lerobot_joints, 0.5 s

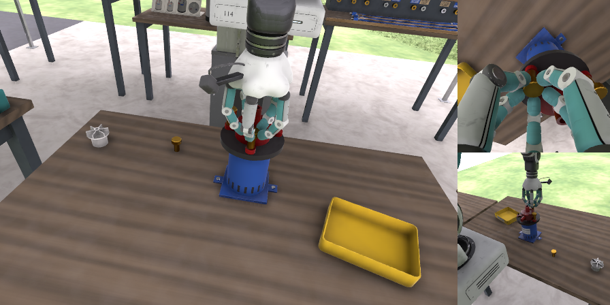R joints -9 38 96 1 52 -164, 599 86 197, -10 0 -99, -99 14 10, 23, tips 0 -20 146, 19 -6 147, 11 15 147, -11 16 147, -19 -6 146. Torso joints 776. Base. Camera 1047 107 475, -79 -11 -60, -19 98 7
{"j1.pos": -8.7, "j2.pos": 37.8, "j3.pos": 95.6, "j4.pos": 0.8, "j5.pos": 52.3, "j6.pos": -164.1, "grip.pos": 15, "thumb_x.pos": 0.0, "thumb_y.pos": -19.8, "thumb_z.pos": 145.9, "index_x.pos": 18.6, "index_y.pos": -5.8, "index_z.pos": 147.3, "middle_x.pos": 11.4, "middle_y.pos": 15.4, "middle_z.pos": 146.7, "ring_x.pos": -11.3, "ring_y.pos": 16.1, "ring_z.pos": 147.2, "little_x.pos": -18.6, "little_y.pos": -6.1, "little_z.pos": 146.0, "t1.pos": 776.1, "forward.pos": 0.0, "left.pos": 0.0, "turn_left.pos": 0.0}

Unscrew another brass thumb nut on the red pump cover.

{"j1.pos": -8.8, "j2.pos": 36.7, "j3.pos": 95.5, "j4.pos": 0.4, "j5.pos": 53.3, "j6.pos": -115.4, "grip.pos": 20, "thumb_x.pos": 0.0, "thumb_y.pos": -22.5, "thumb_z.pos": 145.5, "index_x.pos": 23.0, "index_y.pos": -7.5, "index_z.pos": 146.8, "middle_x.pos": 13.7, "middle_y.pos": 19.6, "middle_z.pos": 146.4, "ring_x.pos": -13.9, "ring_y.pos": 19.0, "ring_z.pos": 146.9, "little_x.pos": -22.5, "little_y.pos": -7.1, "little_z.pos": 146.1, "t1.pos": 776.4, "forward.pos": 0.0, "left.pos": -0.1, "turn_left.pos": 0.0}
